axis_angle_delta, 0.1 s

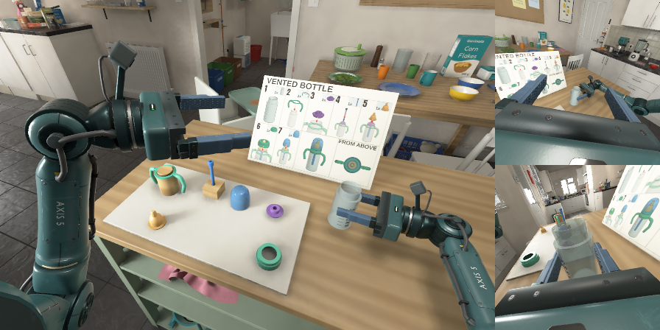R 570 -103 86, 24 97 -11, 97 -24 0, 59. L 420 141 360, 60 -79 -13, -80 -60 -5, 110. Base. Head 16 38. Camera 112 23 529, 76 21 -62, 27 -96 0

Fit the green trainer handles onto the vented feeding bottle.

right position: -3.3 1.4 0.7; rotation: 0.02 -0.06 -1.00 7.5; gripper: 4.6
left position: 1.9 3.3 -2.8; rotation: 0.77 0.64 0.10 4.9
base: 0.0 0.0 0.0
